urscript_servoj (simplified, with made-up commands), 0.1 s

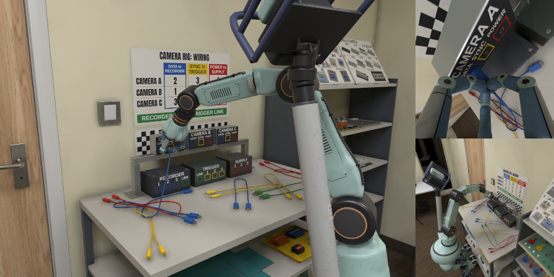R joints -23 8 84 -23 42 -151, 599 188 1023, 60 5 -80, -79 -6 -60, 2, tips 0 -4 130, 9 7 132, -9 6 133. Torso joints 91. Base. Camera -402 773 1296, 77 -61 -20, -62 -79 0
servoj([-0.4090, 0.1478, 1.4658, -0.3934, 0.7258, -2.6313])
rq_move(252)
set_thumb([0.000, -0.004, 0.130])
set_index([0.009, 0.007, 0.132])
set_middle([-0.009, 0.006, 0.133])
set_torso([0.091])
set_base([0.000, 0.000, 0.0000])

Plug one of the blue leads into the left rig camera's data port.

servoj([-0.4041, 0.1619, 1.4488, -0.3880, 0.7225, -2.6403])
rq_move(255)
set_thumb([0.000, -0.002, 0.128])
set_index([0.000, 0.000, 0.126])
set_middle([0.001, -0.001, 0.125])
